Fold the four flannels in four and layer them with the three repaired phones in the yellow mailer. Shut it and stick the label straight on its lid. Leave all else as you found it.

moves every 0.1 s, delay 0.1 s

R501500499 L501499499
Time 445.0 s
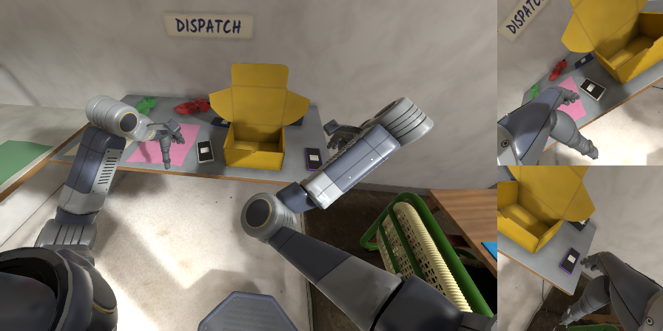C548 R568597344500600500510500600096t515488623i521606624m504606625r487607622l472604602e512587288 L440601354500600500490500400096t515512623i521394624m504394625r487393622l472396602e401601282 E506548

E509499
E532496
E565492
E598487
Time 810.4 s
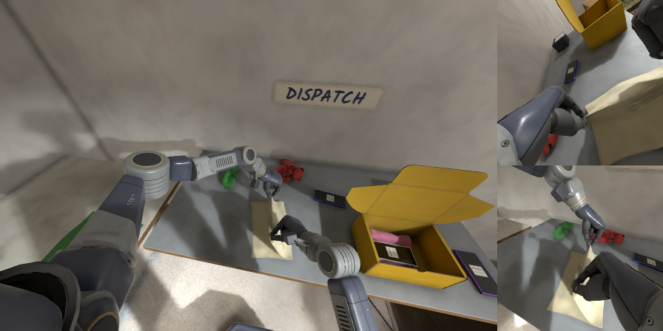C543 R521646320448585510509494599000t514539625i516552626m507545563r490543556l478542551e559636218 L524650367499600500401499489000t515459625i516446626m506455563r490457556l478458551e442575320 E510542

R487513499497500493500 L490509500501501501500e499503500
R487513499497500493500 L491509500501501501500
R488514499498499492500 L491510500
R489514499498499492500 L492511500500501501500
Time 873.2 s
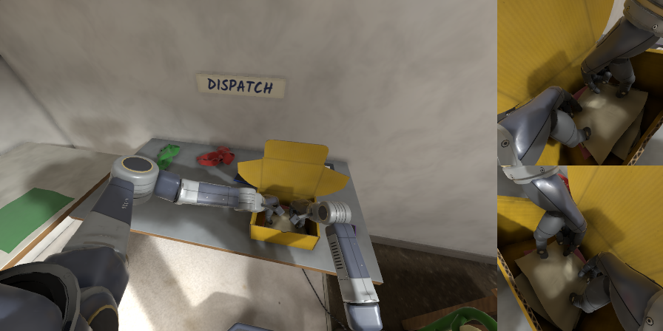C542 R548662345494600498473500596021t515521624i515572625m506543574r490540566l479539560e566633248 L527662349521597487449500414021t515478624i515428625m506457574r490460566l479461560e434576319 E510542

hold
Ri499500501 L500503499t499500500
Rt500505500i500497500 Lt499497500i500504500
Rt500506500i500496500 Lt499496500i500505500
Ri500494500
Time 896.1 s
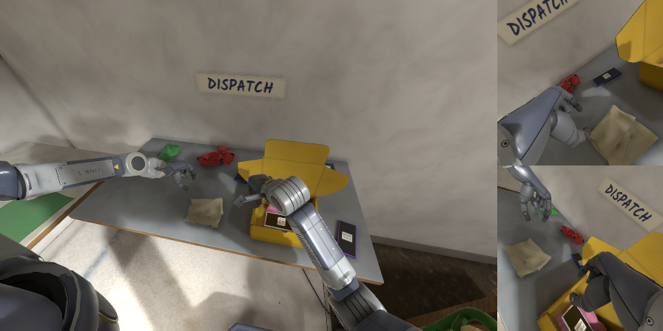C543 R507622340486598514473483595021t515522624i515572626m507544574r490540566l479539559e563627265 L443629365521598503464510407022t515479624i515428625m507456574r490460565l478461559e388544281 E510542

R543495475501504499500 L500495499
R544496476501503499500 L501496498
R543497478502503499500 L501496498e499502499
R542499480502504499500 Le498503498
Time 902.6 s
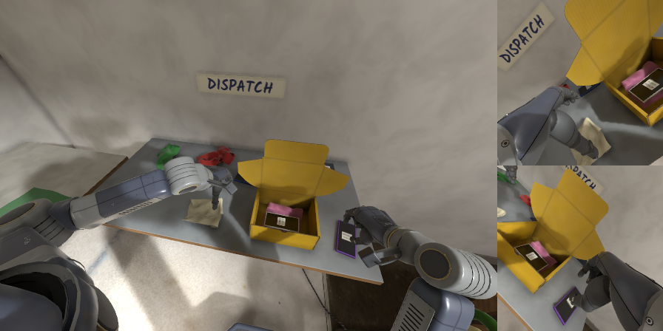C542 R574619312498597524493476597021t515522624i515572626m507544574r490540566l479539559e561636232 L480619346502600507468507406096t515510624i521396624m504395625r488395622l472397603e396583292 E510542

L525500497499499501500t500497500i500504500m500505500r500505500l500501500
L529501497499499501500t500496500i500503500m500501500l500501501
L531503497499498501500t500498500i500501500e528498525
L531504496499498500500t500497500i500502500m500502500e529498523
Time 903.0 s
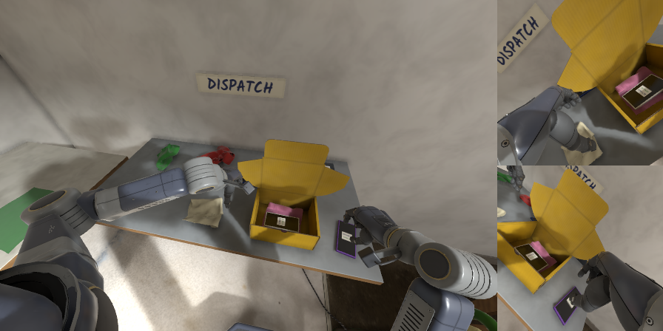C542 R574619312498597524493476597021t515522624i515572626m507544574r490540566l479539559e561636232 L491620345501600504470505405079t515500625i521406625m504405625r488405622l472403606e408583303 E510542

L530504497499499500500t500502500i499500500m500501500e530499520
L530505498498499500500i500499500e531500518
L529506498498498501500i500499500m500499500
L528506498
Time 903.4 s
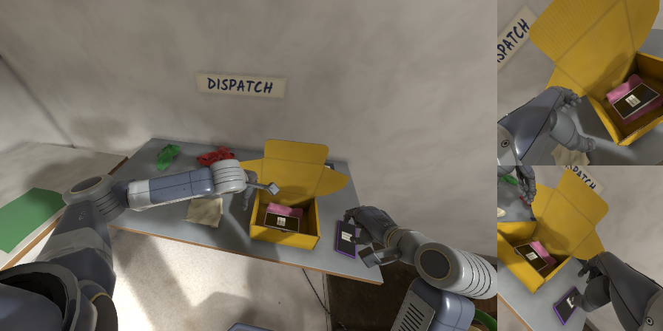C542 R574619312498597524493476597021t515522624i515572626m507544574r490540566l479539559e561636232 L503622344501600502472502404079t515500625i521406625m504406625r488405622l472404607e417582310 E510542

L527507498499499500500
L527508498499499500500
L526509498500498500500
L525511499e525502506
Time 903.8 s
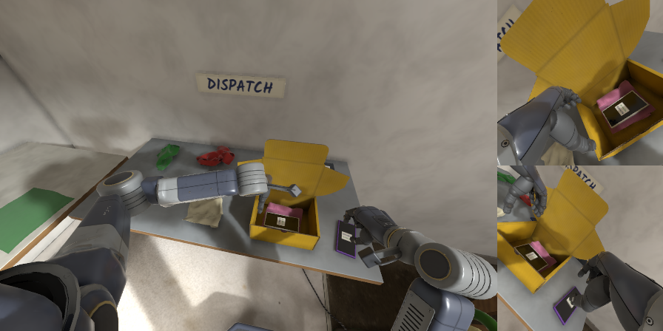C543 R574619312498597524493476597021t515522624i515572626m507544574r490540566l479539559e560636232 L515626344500600500474500403080t515501625i521406625m504406625r488405622l472404607e430584315 E510542

L524515499e523501505
L523518500e522506502
L522520500e522509500
L519520500500499500500
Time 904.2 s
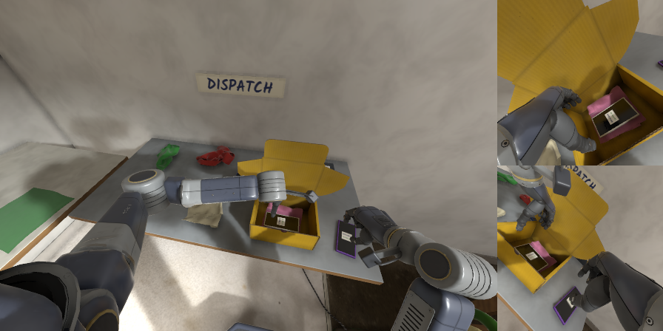C543 R574619312498597524493476597021t515522624i515572626m507544574r490540566l479539559e560636232 L526632344500600500475500403080t515501625i521406625m504406625r488405622l472404607e441586317 E510542

L516519500
L513515500
L509510500
hold
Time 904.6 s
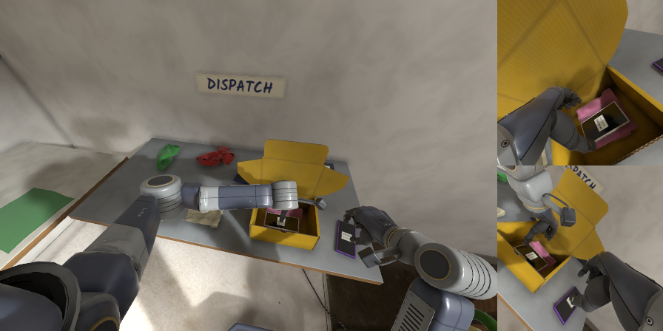C543 R574620312498597524493476597021t515522624i515572626m507544574r490540566l479539559e560636232 L534641344499600500476499403080t515501625i521406625m504406625r488405622l472404607e449589316 E510542

L500501499
hold
hold
hold
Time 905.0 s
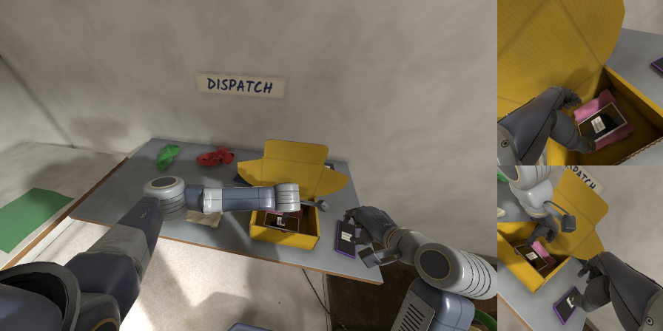C543 R574620312498597524493476597021t515522624i515572626m507544574r490540566l479539559e560636232 L535642344499600500476500403080t515501625i521406625m504406625r488405622l472404607e450590316 E510542

hold
L499498500
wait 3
L499504499t500499500i500501500m500501500r500502500l500502501
L499510499t500494500i500503500m500502500
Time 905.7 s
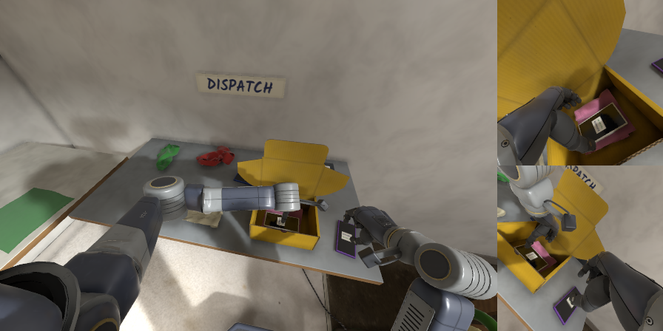C542 R574620312498597524493476597021t515522624i515572626m507544574r490540566l479539559e560636232 L535642345500600500476500403080t515501625i521406625m504406625r488405622l472404607e449590316 E510542

L500515500t500499500i500501500m500501500
L501518500t500495500i500503500m500502500e502505498
L500519499t500501500i500500499m500501500e502505498
L500519499i500500499e501507497
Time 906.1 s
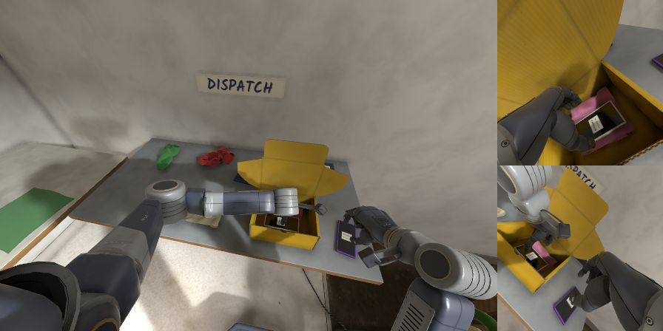C542 R574619312498597524493476597021t515522624i515572626m507544574r490540566l479539559e560636232 L535649345499600500476500403074t515497625i521408625m504407625r488407622l472406607e450593315 E510542

L500519499i500499500
L500519499
L499519500
L499519499
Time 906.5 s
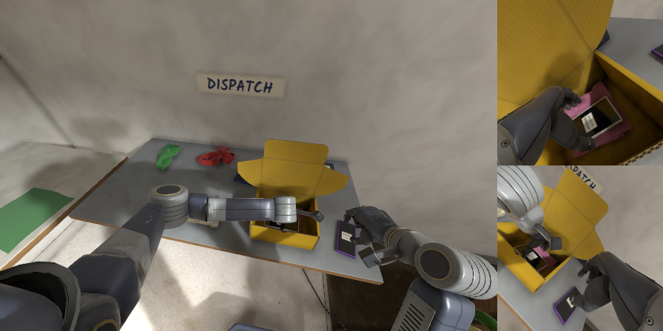C542 R574619312498597524493476597021t515522624i515572626m507544574r490540566l479539559e560636232 L535657345499600500476500403075t515498625i521408625m504408625r488407622l472406607e451595314 E510542

L499515499
L500511498
L500506499
hold
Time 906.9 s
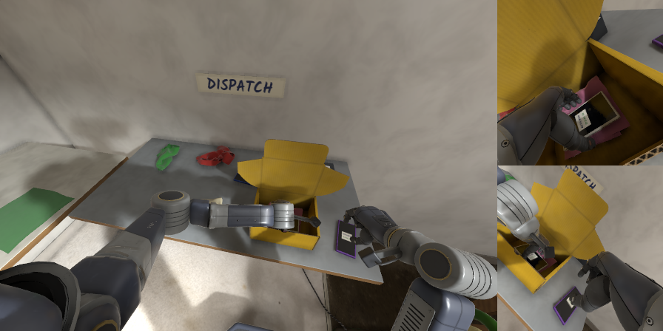C542 R574619312498597524493476597021t515522624i515572626m507544574r490540566l479539559e560636232 L535664345499600500476500403075t515498625i521408625m504408625r488407622l472406607e451599312 E510542

hold
L499499499r499500500
hold
Lt500497500i500505500m500504500r500504500l500504501
Lm500505500r500505500
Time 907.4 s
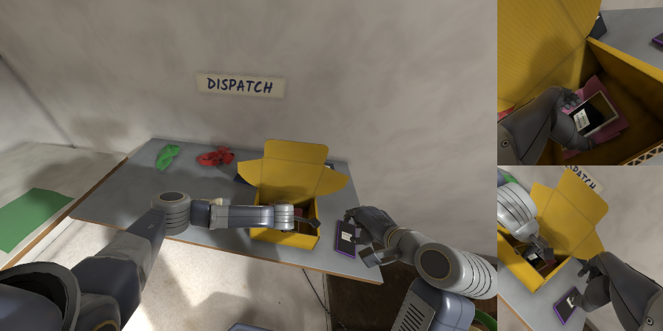C542 R574619312498597524493476597021t515522624i515572626m507544574r490540566l479539559e560636232 L535664345499600500476500403075t515498625i521408625m504408625r487407622l472406608e451599312 E510542

Lt500496500i500505500m500505500r500505500l500504501
Lt500496500i500505500m500505500r500505500l500507501
Li500500501m500505500r500505500l500507501
Lt500501500i500499500m500505500r500505500l500506500
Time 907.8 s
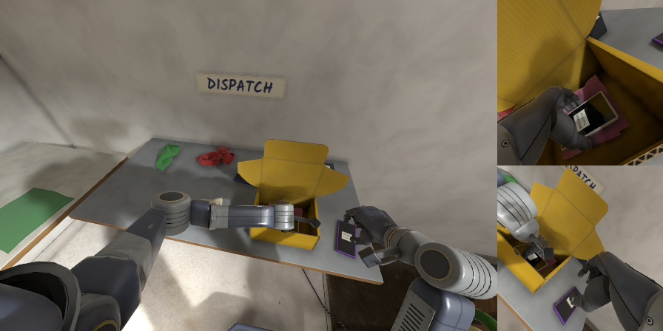C543 R574619312498597524493476597021t515522624i515572626m507544574r490540566l479539559e560636232 L535664345499600500476500403067t515495625i521413625m504413625r487413622l472412609e451599312 E510542

Lt500492500i500505500m500502500r500505500l500502500
Lt501481499i500511499m500504499r500502500
Lt501471497i500515499m500506499r500504500
Lt501472497i500515499m500507499l500501500
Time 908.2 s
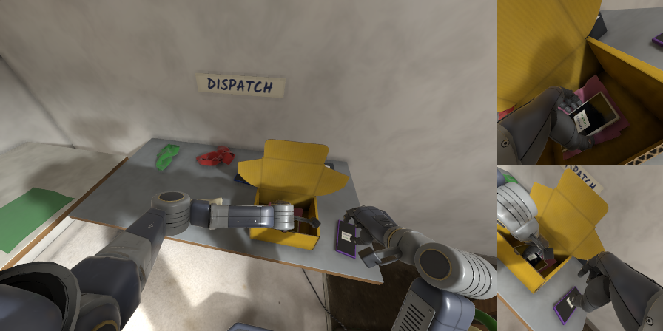C542 R574619312498597524493476597021t515522624i515572626m507544574r490540566l479539559e560636232 L535664345499600500476500403064t516494625i521415625m504415625r487416622l472417609e451599312 E510542

Lt501472497m500508499r501504500l500502500
hold
hold
Lt501472496
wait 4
L500496499
L500493499e500495503
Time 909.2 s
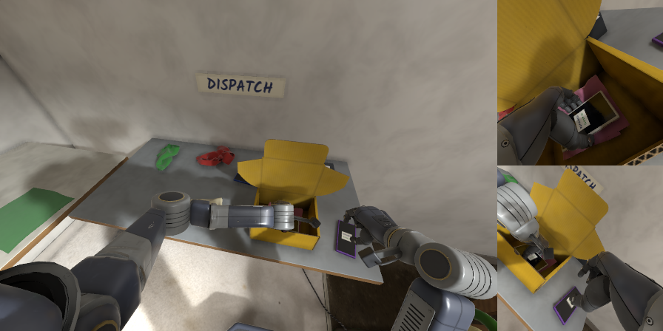C542 R574619312498597524493476597021t515522624i515572626m507544574r490540566l479539559e560636232 L535664345499600500476500403062t516492625i521415625m504415625r488416622l472419609e451599312 E510542

L499491500e499494503
L499490500e498495502
L499488499e499496502
L499488499e499496502
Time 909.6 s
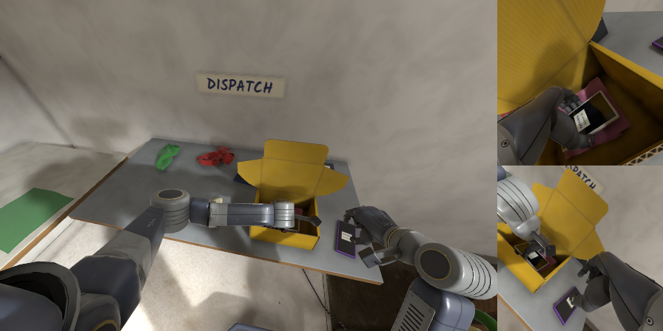C543 R574619312498597524493476597021t515522624i515572626m507544574r490540566l479539559e560636231 L535661345499600500476500403062t517492625i521415626m504415625r488416622l472419609e451597312 E510542

L499490499e499496502
L500492500e500497502
Le500498501
hold
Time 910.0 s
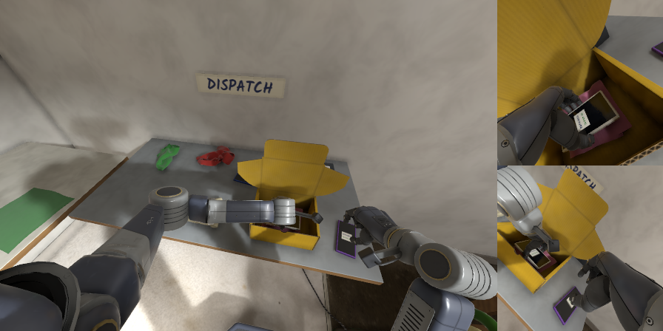C543 R574619312498597524493476597021t515522624i515572626m507544574r490540566l479539559e560636232 L535657345500600500476500403062t517492625i521415626m504415625r488416622l472419609e451596313 E510542

hold
L499499498
L499498499
L499494499
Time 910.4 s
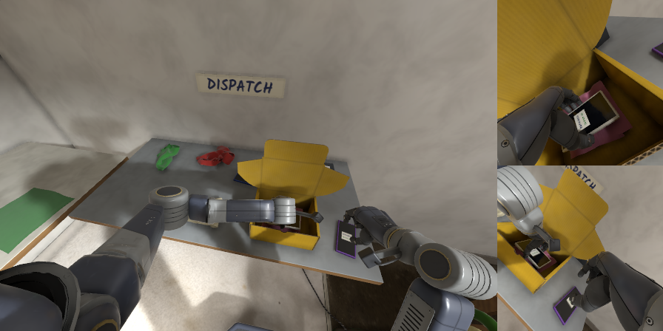C543 R574620312498597524493476597021t515522624i515572626m507544574r490540566l479539559e560636231 L535657345500600500476500403062t517492625i521415626m504415625r488416622l472419609e451596313 E510542

L499488499
L499483499
L499479499
L498475498e498490505
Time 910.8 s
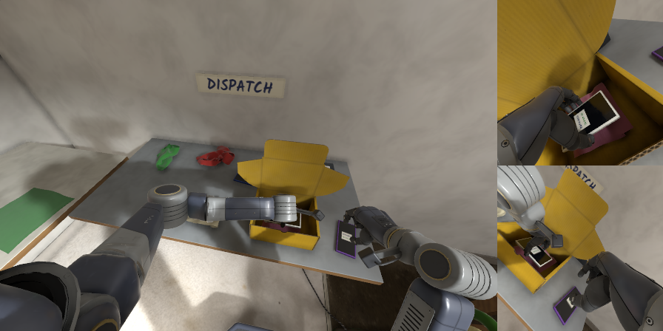C543 R574620312498597524493476597021t515522624i515572626m507544574r490540566l479539559e560636231 L535652345500600500476500403062t517492625i521415626m504415625r488416622l472419609e450594314 E510542

L498473498e498487506
L498474498e498488505
L497477498e497489504
L493480498500504500500
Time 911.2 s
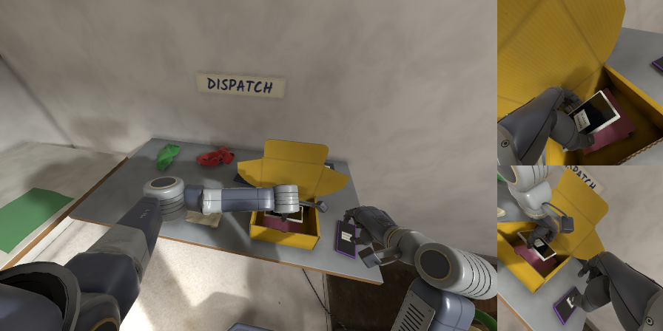C543 R574619312498597524493476597021t515522624i515572626m507544574r490540566l479539559e560636232 L535642344500600500476500403062t517492625i521415626m504415625r488416622l472419609e449590316 E510542

L488484498500509500500
L481486499500511500500
L473488500500512500500
L468489500500513500500e458494493
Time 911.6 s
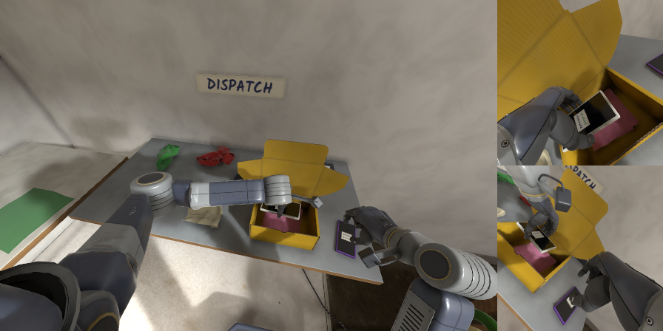C543 R574620312498597524493476597021t515522624i515572626m507544574r490540566l479539559e560636231 L530635344499600500466500406062t517492625i521415626m504415625r488416622l472419609e441587316 E510542

L466491500499513500500e456494490
L468493500499513500500e460495488
L471495500500513500500e464496486
L474497500500512500500e469496486
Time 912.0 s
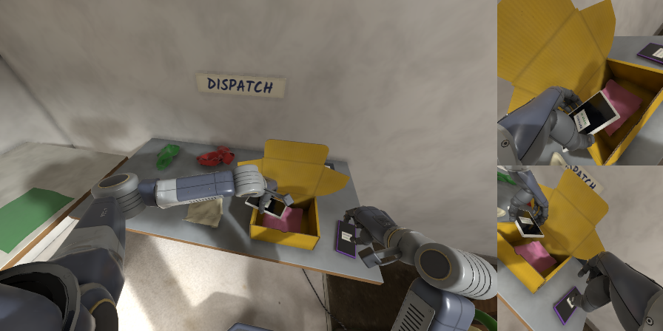C543 R574619312498597524493476597021t515522624i515572626m507544574r490540566l479539559e561636232 L516631344500600500448500415062t517492625i521415626m504415625r488416622l472419609e424584312 E510542

L478499500500512500500e474496487
L480500500500513500500e477495487
L480500500500513500500e479495487
L480500500500512500500e480496487
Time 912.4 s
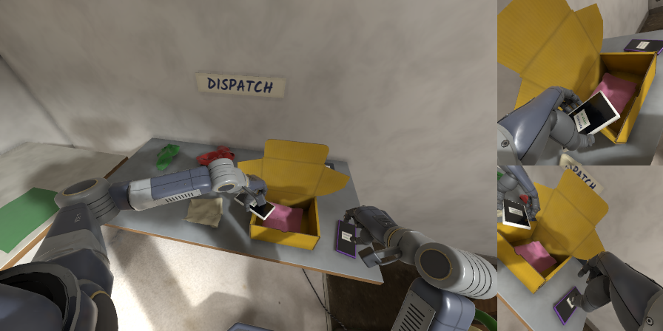C543 R574619312498597524493476597021t515522624i515572626m507544574r490540566l479539559e561636232 L506631345500600500432500426062t517492625i521415626m504415625r488416622l472419609e411582306 E510542

L480501500500512500500e482497487
L481501500500513500500e485497488
L483501499500513500500e487498489
L484501499500513500500
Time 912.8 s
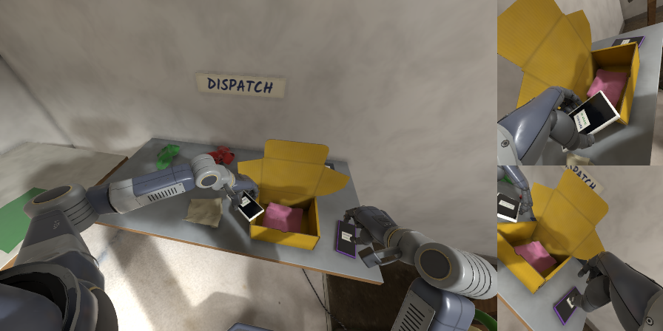C543 R574619312498597524493476597021t515522624i515572626m507544574r490540566l479539559e561636232 L497631345500600500419500441062t517492625i521415626m504415625r488416622l472419609e403581300 E510542

L485502500500513500500
L487502500500513500500
L488502499500512501500
L491503499500513501500
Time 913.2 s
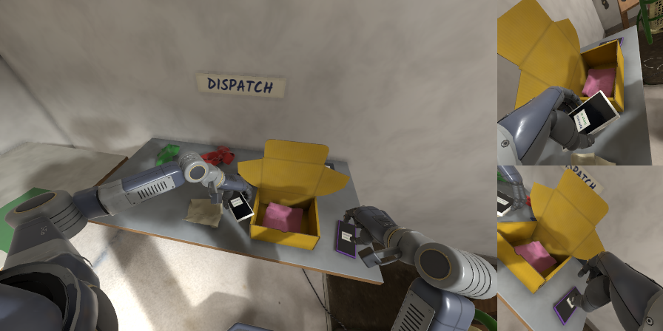C543 R574619312498597524493476597021t515522624i515572626m507544574r490540566l479539559e561636232 L490633345500600500409500458062t517492625i521415626m504415625r488416622l472419609e399582296 E510542

L494504500500513500500
L496505499500513500500
L497506499500513500500e504503503
L498511500500512500500
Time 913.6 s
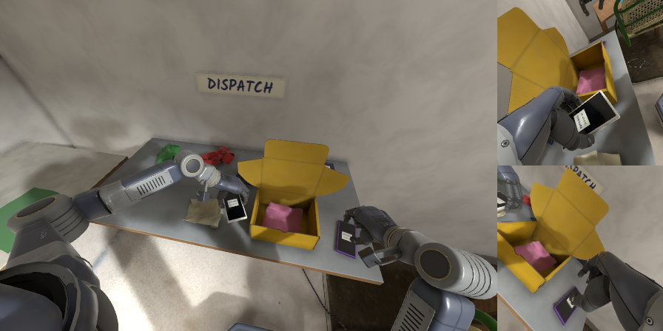C543 R574619312498597524493476597021t515522624i515572626m507544574r490540566l479539559e561636232 L487635345500600500403500476062t517492625i521415626m504415625r488416622l472419609e400584295 E510542

L498515500500512500500
L499518500500512500500
L499520500500511500500
L500520500500510500500
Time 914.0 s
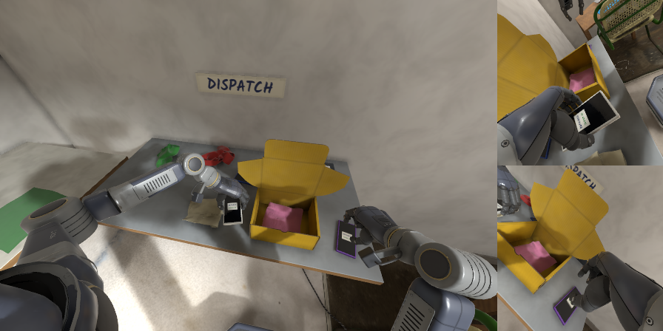C543 R574619312498597524493476597021t515522624i515572626m507544574r490540566l479539559e561636232 L486641346500600500400500494062t517492625i521415626m504415625r488416622l472419609e403588296 E510542

L500519501500510500500
L500517501500508501500e510505506
L500515500501507501500e507503504
L500511500501505500500e506503503
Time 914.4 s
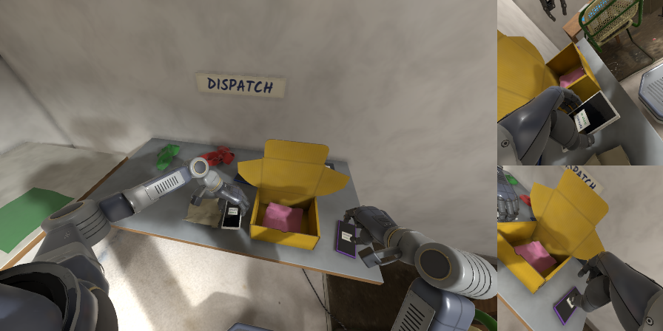C543 R574619312498597524493476597021t515522624i515572626m507544574r490540566l479539559e561636232 L486651346500600499401500510062t517492625i521415626m504415625r488416622l472419609e408592298 E510542

L500507500500503500500
L500503499500502500500
hold
hold
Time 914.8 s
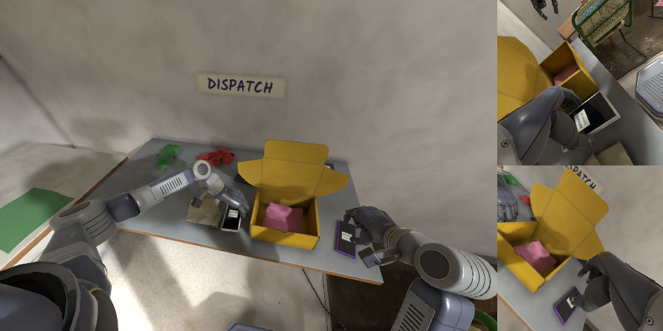C543 R574619312498597524493476597021t515522624i515572626m507544574r490540566l479539559e560636231 L486654347500600500401500515062t517492625i521415626m504415625r488416622l472419609e409593299 E510542

L500502499
L500506499
L500509499
L500510499
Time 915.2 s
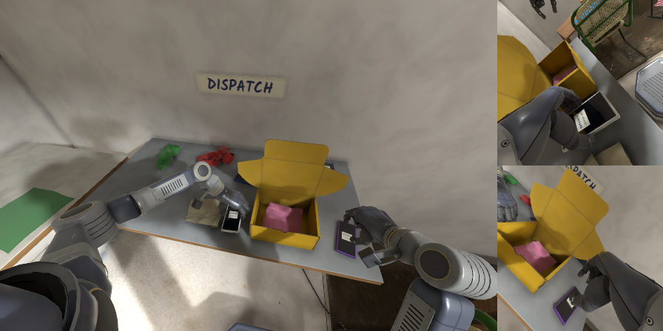C543 R574619312498597524493476597021t515522624i515572626m507544574r490540566l479539559e560636231 L486657347500600500401500515062t517492625i521415626m504415625r488416622l472419609e409594298 E510542

L499511499
L499511499
L499511499
L500511499
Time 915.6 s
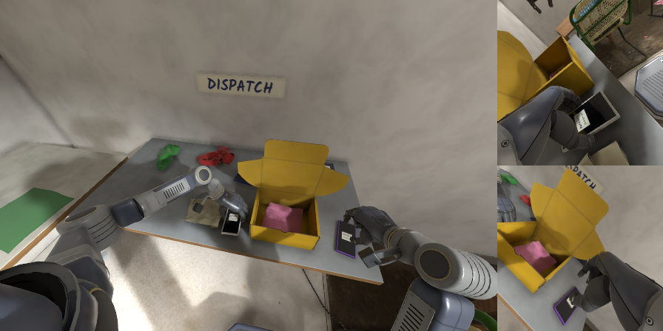C543 R574619312498597524493476597021t515522624i515572626m507544574r490540566l479539559e560636231 L486663347500600500401500515062t517492625i521415626m504415625r488416622l472419609e411597298 E510542

L500509499
L500507499e502500502
L500503499
hold
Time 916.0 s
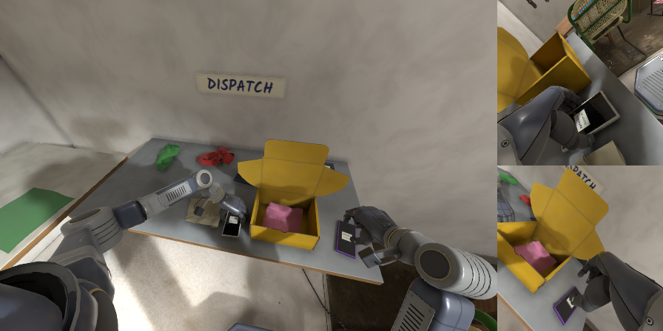C543 R574619312498597524493476597021t515522624i515572626m507544574r490540566l479539559e561636232 L486666347500600500401500515062t517492625i521415626m504415625r488416622l472419609e411598298 E510542

hold
L500499499t499479498i500512499m500507499r500503500
Lt500493500i500504500m500502500r500501500
Lt500501500i500499500m500499500r500499500l500499500
Lt500502500i500498500m500498500r500498500l500497500
L500499499t500503500i500496500m500496500r500496500l500496500
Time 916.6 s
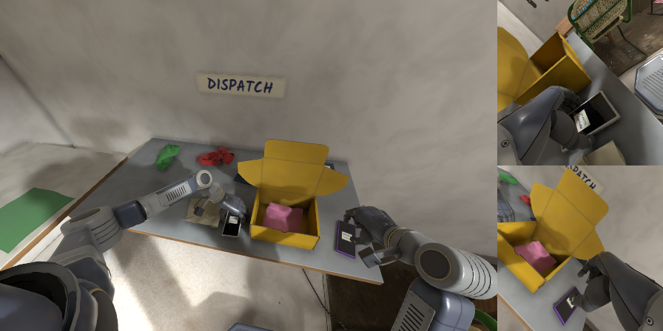C543 R574619312498597524493476597021t515522624i515572626m507544574r490540566l479539559e561636232 L485666347500600500401500515066t517495625i521413626m504414626r488415622l472418609e411598298 E510542

Lt500503500i500496500m500495500r500495500
Lt499503500i500496500r500495500l501493499
Lr500496500
Lt499501500l501495499
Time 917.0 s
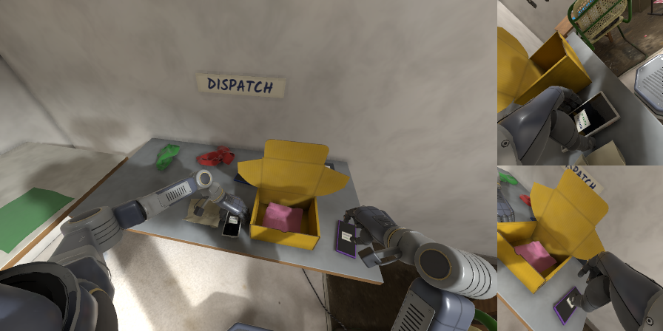C542 R574619312498597524493476597021t515522624i515572626m507544574r490540566l479539559e561636232 L485666347500600500401500515073t516498625i521409626m504409626r488410622l472412609e411598298 E510542

Lt499500500
Ll500499500
Ll500499500
Ll500498500
hold
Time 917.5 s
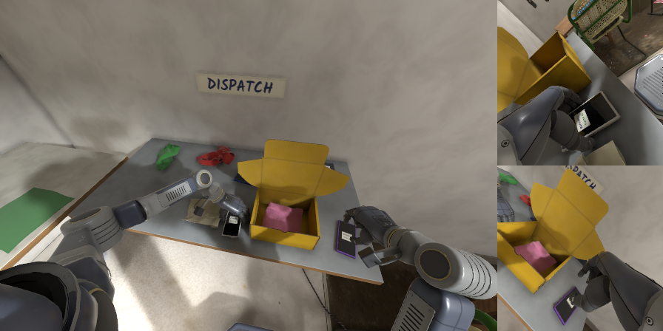C543 R574619312498597524493476597021t515522624i515572626m507544574r490540566l479539559e561636232 L485666347500600500401500515074t515498625i521409626m504409625r487408622l473408608e411598298 E510542

hold
Ri500499500 L500496499
R500499499500501500500 L500493499
R499500500 L500489499
R498500501499501500500 L500486499
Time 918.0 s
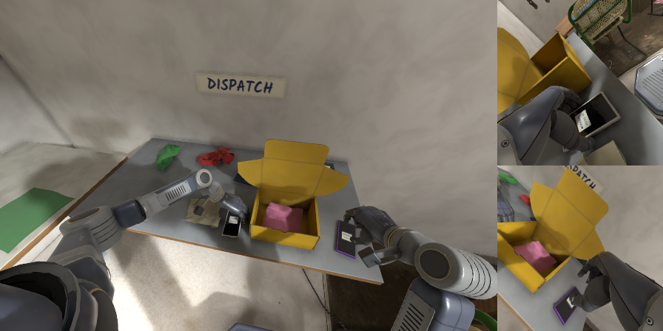C543 R574619312498597524494476597021t515522624i515572626m507544574r490540566l479539559e561636232 L485664347500600500401500515074t515498625i521409626m504409625r487408622l473409608e411597298 E510542

R496501502 L499483499
R495501503499501500500 L499480499
R493501504499501500500 L499477500
R491501506498502500500 L499475499500499500500e494487503
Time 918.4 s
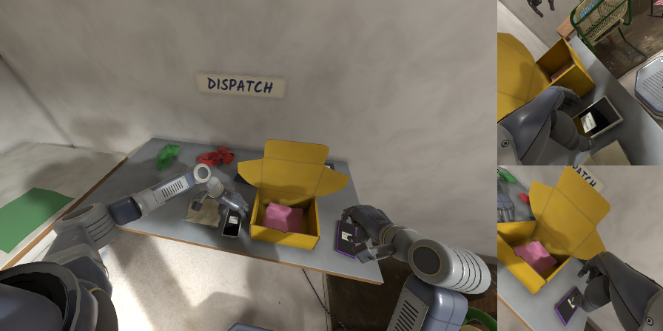C543 R573620313498597523495477597021t515522624i515572626m507544574r490540566l479539559e561636232 L485657347500600500401500515074t515498625i521409626m504409625r487408622l473409608e409595298 E510542

R488502508498503500500 L496473500500495499500e489486499
R483503511497504500500 L492471500500490498500
R473504516496505500500 L485468501500485498500
R465505521495506500500 L478466502500482498500
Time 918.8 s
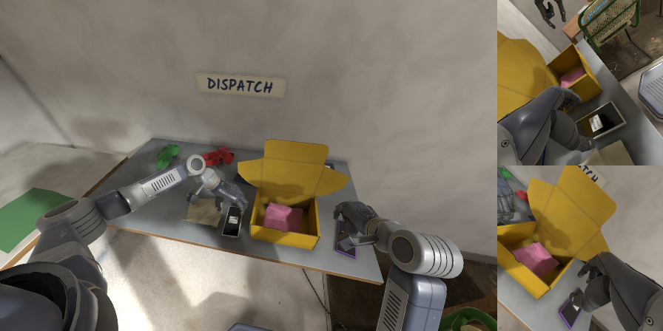C543 R566621318499598518500482598021t515522624i515572626m507544574r490540566l479539559e564636237 L482644347501600500400501504074t515498625i521409626m504409625r487408622l473409608e402588295 E510542

R460507524495507500500 L473467502500481498500e476486480
R458508525495507500500 L471469502500482498500
R461508522496506500500 L473475501500483498500
R464509519497505501500 L476480500501484498500
